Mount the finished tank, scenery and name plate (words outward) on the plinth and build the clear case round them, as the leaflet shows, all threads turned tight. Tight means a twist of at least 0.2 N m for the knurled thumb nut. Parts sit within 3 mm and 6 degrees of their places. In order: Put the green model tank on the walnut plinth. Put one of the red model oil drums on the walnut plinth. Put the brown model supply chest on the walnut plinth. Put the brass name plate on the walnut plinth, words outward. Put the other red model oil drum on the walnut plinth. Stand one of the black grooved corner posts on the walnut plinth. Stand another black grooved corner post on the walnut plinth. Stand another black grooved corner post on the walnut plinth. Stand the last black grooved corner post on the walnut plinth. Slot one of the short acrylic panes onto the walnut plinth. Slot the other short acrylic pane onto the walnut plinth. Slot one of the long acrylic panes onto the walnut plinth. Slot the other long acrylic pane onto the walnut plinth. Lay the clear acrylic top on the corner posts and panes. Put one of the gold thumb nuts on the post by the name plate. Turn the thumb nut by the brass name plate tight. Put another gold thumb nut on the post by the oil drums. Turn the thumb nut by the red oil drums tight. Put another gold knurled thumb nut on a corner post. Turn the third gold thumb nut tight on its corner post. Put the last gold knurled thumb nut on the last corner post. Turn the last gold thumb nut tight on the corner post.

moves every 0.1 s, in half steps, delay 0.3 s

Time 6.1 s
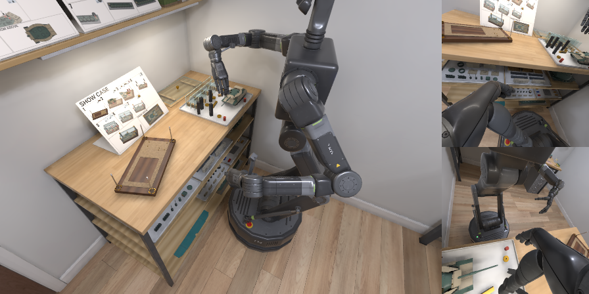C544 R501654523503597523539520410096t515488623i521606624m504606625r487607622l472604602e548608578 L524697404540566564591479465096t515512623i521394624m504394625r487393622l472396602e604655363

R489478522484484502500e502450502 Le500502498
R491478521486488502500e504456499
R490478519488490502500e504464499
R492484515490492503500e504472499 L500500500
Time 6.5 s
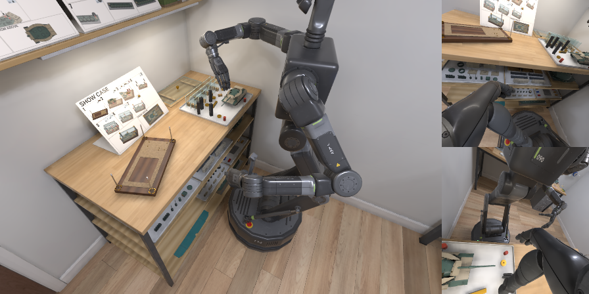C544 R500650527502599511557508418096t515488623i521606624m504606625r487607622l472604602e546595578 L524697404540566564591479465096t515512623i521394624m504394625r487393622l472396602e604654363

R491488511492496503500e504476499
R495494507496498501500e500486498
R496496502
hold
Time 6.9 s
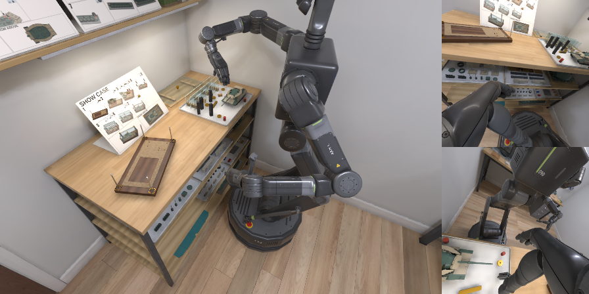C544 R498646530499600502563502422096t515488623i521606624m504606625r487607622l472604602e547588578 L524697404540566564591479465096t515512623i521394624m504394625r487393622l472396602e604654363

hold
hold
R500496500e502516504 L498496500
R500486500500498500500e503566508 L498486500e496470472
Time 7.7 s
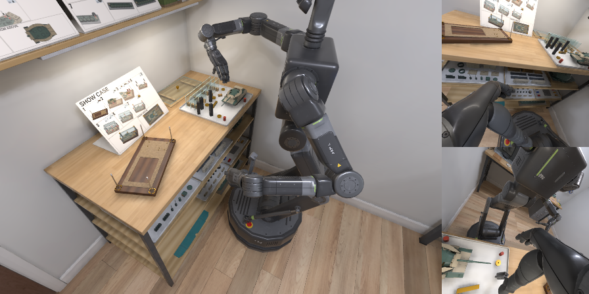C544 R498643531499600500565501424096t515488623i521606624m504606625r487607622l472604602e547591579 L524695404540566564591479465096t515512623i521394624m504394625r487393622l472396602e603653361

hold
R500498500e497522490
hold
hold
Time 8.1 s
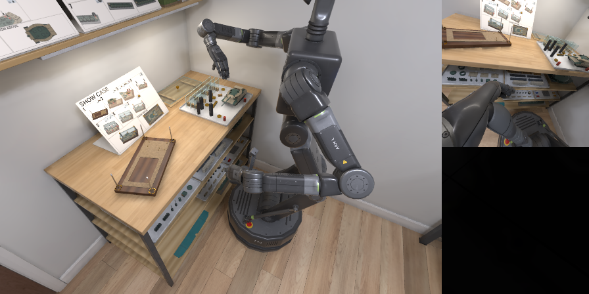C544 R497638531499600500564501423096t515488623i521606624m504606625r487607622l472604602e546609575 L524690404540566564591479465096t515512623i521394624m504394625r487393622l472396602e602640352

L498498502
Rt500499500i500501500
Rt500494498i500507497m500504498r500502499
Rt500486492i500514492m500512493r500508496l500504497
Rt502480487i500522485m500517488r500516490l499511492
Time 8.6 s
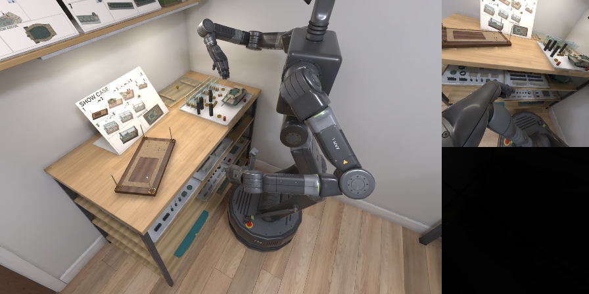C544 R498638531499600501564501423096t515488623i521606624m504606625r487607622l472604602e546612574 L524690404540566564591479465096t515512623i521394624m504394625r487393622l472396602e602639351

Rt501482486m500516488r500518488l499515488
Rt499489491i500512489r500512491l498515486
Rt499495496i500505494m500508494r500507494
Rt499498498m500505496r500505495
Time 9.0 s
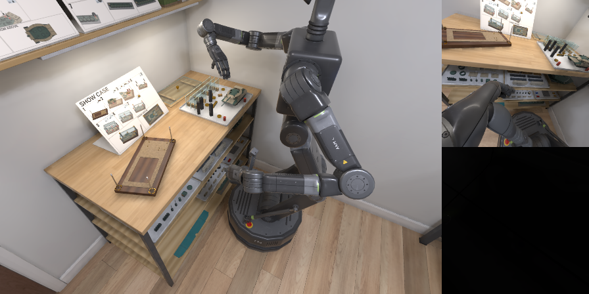C544 R498638531499600501564501423096t516475616i521618618m504617619r487615617l472607600e546612574 L524690404540566564591479465096t515512623i521394624m504394625r487393622l472396602e602639351

Rr500504496l499504496
B501502503
Rt500500499l499504496 B505508514
Rl499503496 B512516529
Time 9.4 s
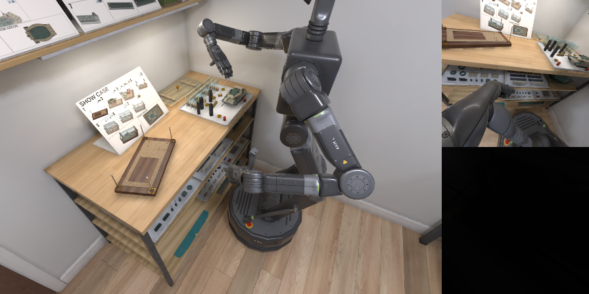C544 R498638531499600501564501423096t515464608i521629607m504629609r487628607l471620590e546612574 L524690404540566564591479465096t515512623i521394624m504394625r487393622l472396602e602639351

B518525545
B522533557
Rl500501499 B524538566
B526540569
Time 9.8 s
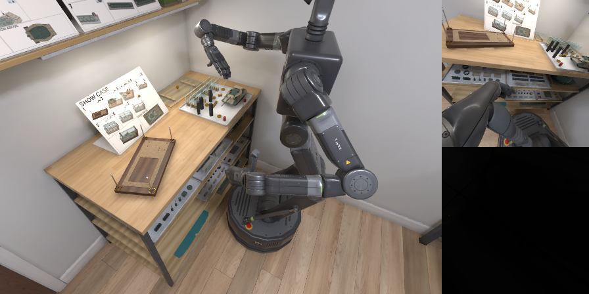C544 R493638526498600500567501426096t515463606i521630607m504630608r487631605l470624585e538612570 L524690400537566565593479469096t515512623i521394624m504394625r487393622l472396602e603639350

B525539568
B523536563
B519530552
L504496503500500500500 B515523540
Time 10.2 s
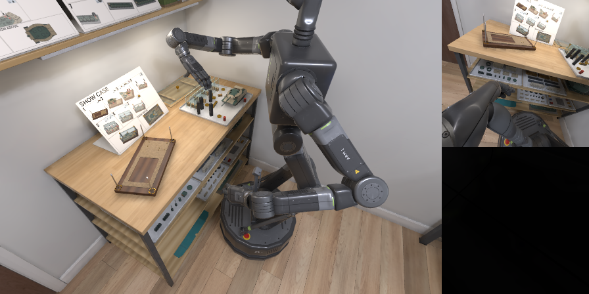C544 R466638494499600500580501440096t515463606i521630607m504630608r487631605l469625583e503612548 L521690377524566571597479486096t515512623i521394624m504394625r487393622l472396602e609639344

B509514524
hold
L503496508
hold
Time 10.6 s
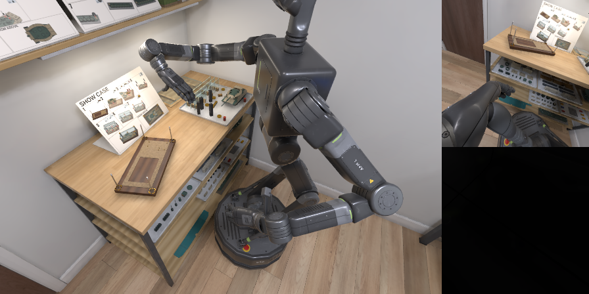C544 R449638464499600501589501454096t515463606i521630607m504630608r487631605l469625583e478612523 L523690357512566575598479502096t515512623i521394624m504394625r487393622l472396602e615639339

hold
hold
hold
hold
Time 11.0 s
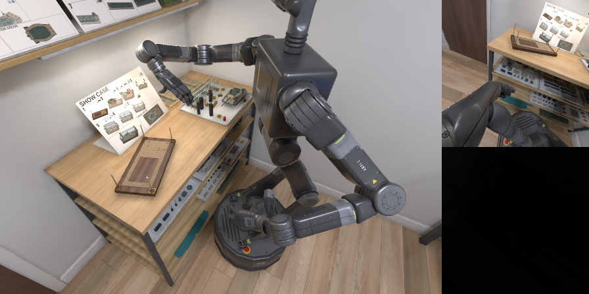C544 R449638463499600500589501455096t515463606i521630607m504630608r487631605l469625583e476612521 L524690357511566574598479504096t515512623i521394624m504394625r487393622l472396602e616639339

hold
hold
R513504521t500504504i500496504m500496504r500496503l501497504e513492525
R525510539t500510508i500491508m500490508r500491508l502492509e529482551
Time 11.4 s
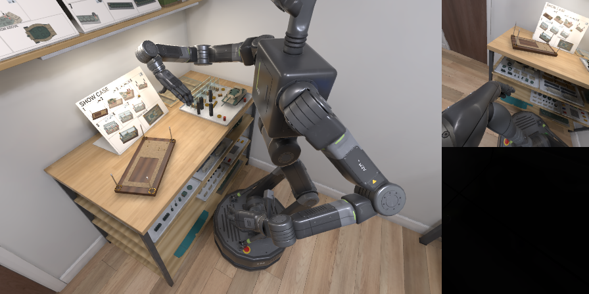C544 R448638462499600500589501455096t515463606i521630607m504630608r487631605l469625583e476612521 L524690356511566575598479504096t515512623i521394624m504394625r487393622l472396602e615639339

R543518565t500512510i500488510m500488510r500488510l502490511e548468579
R555522582i500494504m500495504r500495504l501496505e566460592
R564524593t500505504i500495503m500495503r500495503l501496503e578468591
R564524595500502498500t500501500i500496502m500498500e585480582
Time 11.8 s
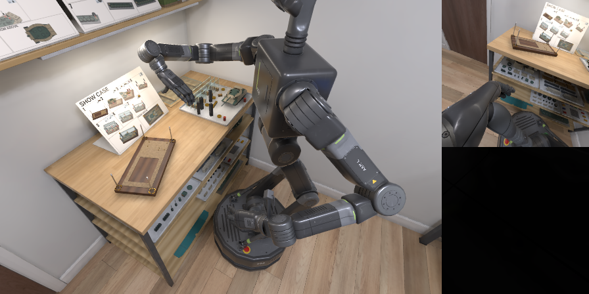C544 R451639466499600500589501455096t515467609i521626611m504627612r487627608l470622587e478610526 L523690356511566575598479504096t515512623i521394624m504394625r487393622l472396602e615639338

R564526593t500494495i500499501m500498501r500498501e590484573
R562526593t500498499i500500501m500499501r500499501
R560524589t500501500
R560524591t500502501
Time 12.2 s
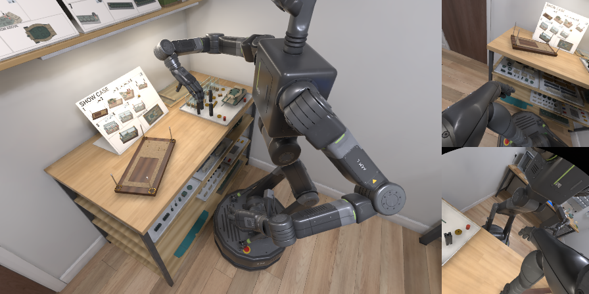C544 R463644483498600500589501455096t515477617i521617617m504618618r487619614l472613596e493604543 L524690356511566575598479504096t515512623i521394624m504394625r487393622l472396602e615639338

R560524591t500503501i500498500
R562526591500502498500t500501501i500499500l499503497
R562524589
R560524589
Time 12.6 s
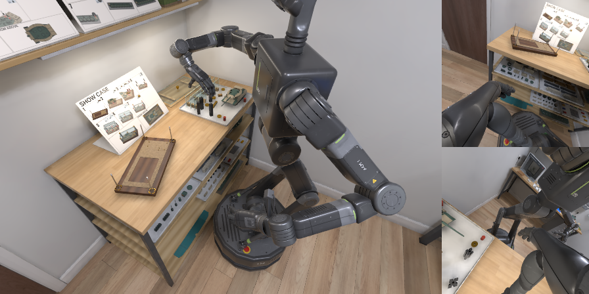C544 R476649502499600500589501454096t515475616i521617618m504617618r487618615l473612597e512599555 L524690356511566574598479504096t515512623i521394624m504394625r487393622l472396602e615639339

R560524591
R562524591
R562524591
R562524591
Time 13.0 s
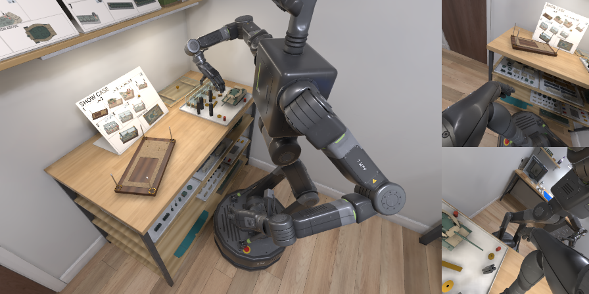C544 R488654520499600500588500453096t515477617i521616618m504617619r487618615l473612597e530589561 L524690356511566574598479504096t515512623i521394624m504394625r487393622l472396602e615639338

R562524589
R560524589502502500500e548472494
R560524589
R559528587
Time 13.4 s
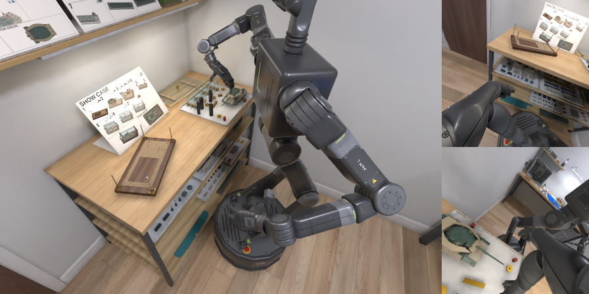C544 R501660539499600500588500453096t515477617i521616618m504617619r487618615l473612597e543579562 L524690356511566574598479504096t515512623i521394624m504394625r487393622l472396602e615639338

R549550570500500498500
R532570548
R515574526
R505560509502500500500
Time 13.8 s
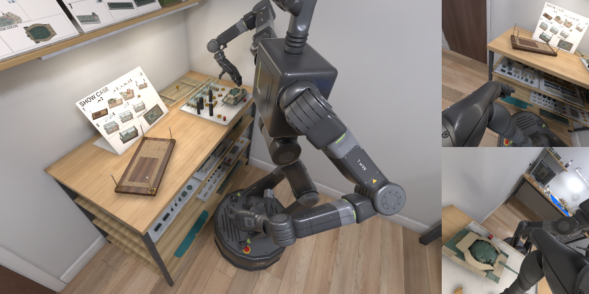C544 R514665557499600500588501453096t515477617i521616618m504617619r487618615l473612597e551574560 L524690356511566574598479504096t515512623i521394624m504394625r487393622l472396602e615639338

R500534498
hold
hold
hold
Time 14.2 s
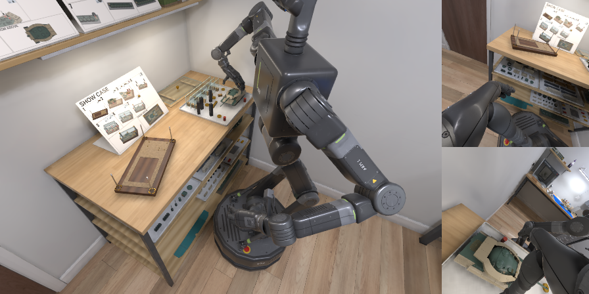C544 R519679565500600499588500452096t515477617i521616618m504617619r487618615l473612597e546578561 L524690356511566574598479504096t515512623i521394624m504394625r487393622l472396602e615639338

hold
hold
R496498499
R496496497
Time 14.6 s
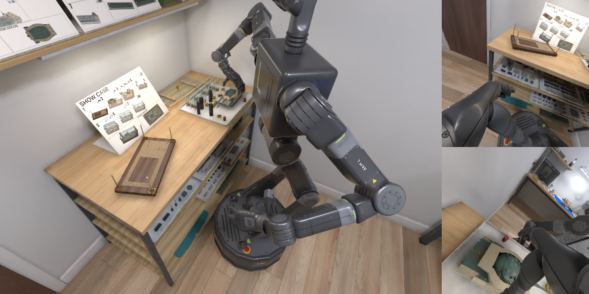C544 R519681564500600500588500452096t515477617i521616618m504617619r487618615l473612597e546578561 L524690356511566574598479504096t515512623i521394624m504394625r487393622l472396602e615639338

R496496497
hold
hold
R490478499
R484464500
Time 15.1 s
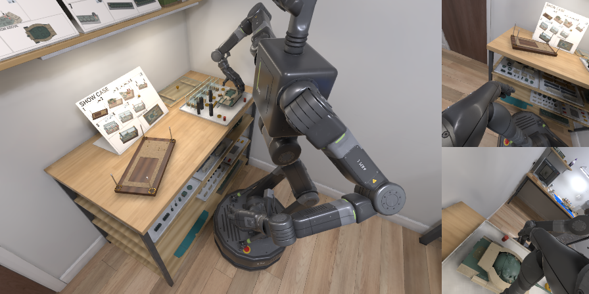C544 R518680564500600500588500452096t515477617i521616618m504617619r487618615l473612597e546578561 L524690356511566574598479504096t515512623i521394624m504394625r487393622l472396602e615639338

R482488500500498500500
R484522500
R488528500
R494512499
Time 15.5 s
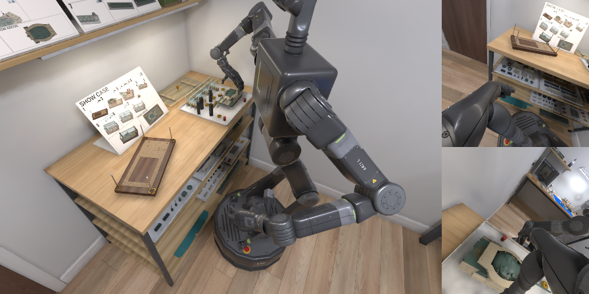C544 R516676565500600500588500453096t515477617i521616618m504617619r487618615l473612597e547577561 L524690356511566574598479504096t515512623i521394624m504394625r487393622l472396602e615639338

hold
hold
hold
hold
